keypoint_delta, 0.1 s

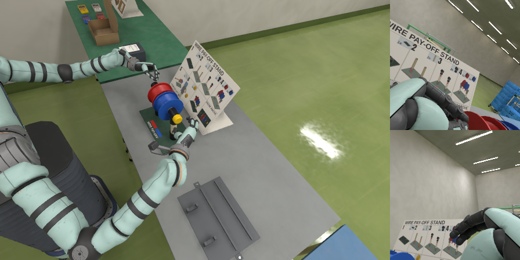R 8 558 462, -25 44 86, 79 -43 45, 45, tips 13 11 104, 17 68 105, 4 68 105. L -125 602 766, 50 18 -85, -86 0 -51, 0, tips 12 -34 104, 18 -42 105, 3 -41 105. Base. Camera 833, 7 78 62, 100 -9 0

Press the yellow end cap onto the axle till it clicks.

R500500500497502498504498502t500500500i500500500m500500500 L482492523500501500500501500t500500499i500498500m500496500
